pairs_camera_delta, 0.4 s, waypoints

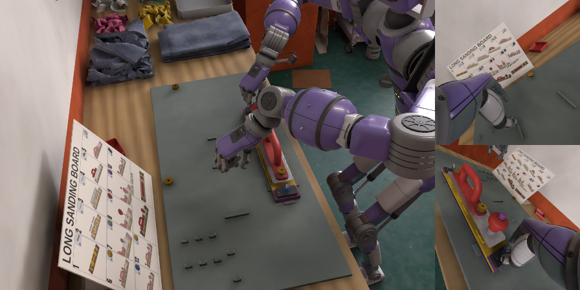R 124 -136 1369, 6 72 69, -76 48 -43, 2, tips 15 35 124, 16 60 125, 7 45 63, -10 42 56. L 39 54 1026, 6 71 70, 98 -17 9, 22, tips 15 -21 125, 15 -72 125, 6 -44 74, -10 -40 66. Base. Camera 915, -7 -71 -70

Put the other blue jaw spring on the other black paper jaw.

R: position x=+0 y=+2 z=+1 rotation rx=-0.1 ry=+0.6 rz=+0.3 grip=-2 thumb thumb_x=+1 thumb_y=+11 thumb_z=-4 index index_x=+2 index_y=-11 index_z=-4 middle middle_x=+0 middle_y=+0 middle_z=+1 ring ring_x=+0 ring_y=-1 ring_z=+2 | L: position x=+0 y=-1 z=+1 grip=+3 thumb thumb_x=+0 thumb_y=+4 thumb_z=+1 index index_x=+1 index_y=-6 index_z=+1 middle middle_x=+0 middle_y=+0 middle_z=+5 ring ring_x=+0 ring_y=+0 ring_z=-1 | base forward=+0 left=+0 turn_left=+0.0
